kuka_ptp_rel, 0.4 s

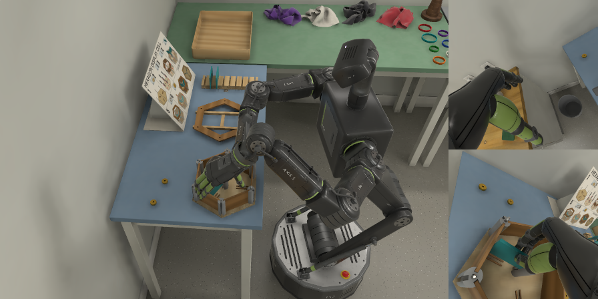R joints 96 -10 -98 68 64 -102 115, 531 71 966, 2 -4 -100, 76 -65 4, 2, tips 15 39 124, 24 55 126, 6 56 125, -10 43 56, -21 41 52. L joints 125 50 -81 73 87 -98 23, 523 342 1286, -1 0 -100, -100 0 1, 96, tips 15 12 123, 21 -106 124, 4 -106 125, -13 -107 122, -28 -104 102. Torso joints 403. Base. Camera 549 1027 2207, -4 -67 -75, -100 9 -3

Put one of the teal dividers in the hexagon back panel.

R: PTP_REL {A1 -4.46, A2 0.01, A3 0.73, A4 -0.23, A5 -4.52, A6 0.06, A7 0.44}
R: GRIP(0.0)
L: PTP_REL {A1 -0.02, A2 0.10, A3 0.01, A4 0.07, A5 0.01, A6 0.02, A7 -0.02}
